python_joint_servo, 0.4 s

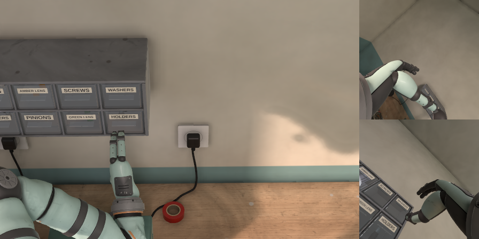R joints 106 35 138 129 143 154 -8, 318 -596 1349, 77 -64 -8, 6 -6 100, 52, tips 13 7 104, 18 72 105, 4 72 105. L joints 25 111 27 144 -125 24 -8, 269 103 1578, 10 -98 16, -99 -10 3, 81, tips 13 10 103, 18 -89 104, 3 -89 105. Torso joints 421. Camera -377 -83 2245, 51 -51 -69, -71 -70 -1
right.servo_j([1.858, 0.603, 2.415, 2.245, 2.499, 2.679, -0.133])
right.gripper.move(0.052)
right.move_thumb(0.013, 0.007, 0.104)
right.move_index(0.018, 0.072, 0.105)
right.move_middle(0.004, 0.072, 0.105)
left.servo_j([0.441, 1.936, 0.479, 2.509, -2.175, 0.415, -0.138])
left.gripper.move(0.081)
left.move_thumb(0.013, 0.010, 0.103)
left.move_index(0.018, -0.089, 0.104)
left.move_middle(0.003, -0.089, 0.105)
torso.move(0.421)

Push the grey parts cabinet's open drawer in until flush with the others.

finish()
